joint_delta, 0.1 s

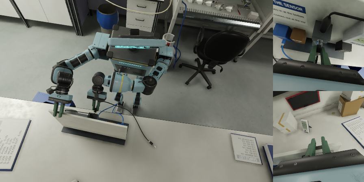R joints 101 46 -42 100 -133 84 37, 661 -320 295, 84 0 -54, -1 -100 -2, 20. L joints 127 -12 -83 72 -116 93 81, 544 -152 204, 59 -1 -81, -1 -100 1, 16. Torso joints 421. Base. Camera 916 91 1123, -52 -1 -85, -17 98 10

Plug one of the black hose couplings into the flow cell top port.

R500500500499502503501500 L499496496472492484480484 B500500500
